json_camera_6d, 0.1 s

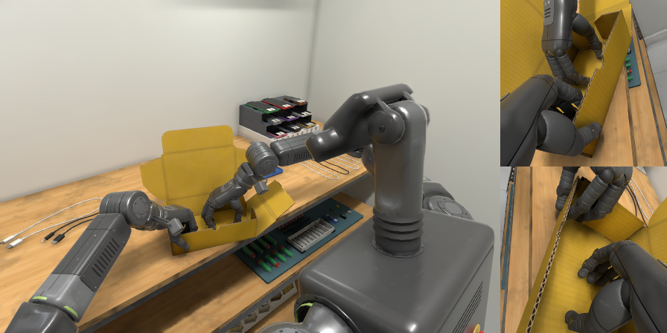R -74 164 851, -2 88 47, -99 5 -14, 46, tips 15 15 124, 21 76 125, 4 76 124, -13 79 122, -27 81 109. L -164 191 761, 8 83 56, -46 53 -72, 2, tips 26 -39 123, 27 -57 125, 4 -56 122, -12 -57 120, -24 -64 109. Base. Camera 1384, 3 -88 -47
{"right": {"position": [-0.074, 0.164, 0.851], "rotation": [0.153, 0.466, -0.872, -0.988, 0.055, -0.144], "gripper": 0.046, "thumb": [0.015, 0.015, 0.124], "index": [0.021, 0.076, 0.125], "middle": [0.004, 0.076, 0.124], "ring": [-0.013, 0.079, 0.122], "little": [-0.027, 0.081, 0.109]}, "left": {"position": [-0.164, 0.191, 0.761], "rotation": [0.884, 0.202, -0.421, -0.461, 0.525, -0.715], "gripper": 0.002, "thumb": [0.026, -0.039, 0.123], "index": [0.027, -0.057, 0.125], "middle": [0.004, -0.056, 0.122], "ring": [-0.012, -0.057, 0.120], "little": [-0.024, -0.064, 0.109]}, "base": [0.000, 0.000, 0.000]}

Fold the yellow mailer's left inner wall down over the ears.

{"right": {"position": [-0.072, 0.176, 0.858], "rotation": [0.154, 0.467, -0.871, -0.988, 0.076, -0.133], "gripper": 0.049, "thumb": [0.015, 0.015, 0.125], "index": [0.021, 0.079, 0.126], "middle": [0.004, 0.079, 0.125], "ring": [-0.013, 0.079, 0.122], "little": [-0.027, 0.081, 0.109]}, "left": {"position": [-0.162, 0.194, 0.760], "rotation": [0.877, 0.200, -0.436, -0.473, 0.518, -0.713], "gripper": 0.000, "thumb": [0.012, -0.065, 0.110], "index": [0.020, -0.039, 0.117], "middle": [0.004, -0.056, 0.122], "ring": [-0.012, -0.055, 0.120], "little": [-0.025, -0.063, 0.109]}, "base": [0.000, 0.000, 0.000]}
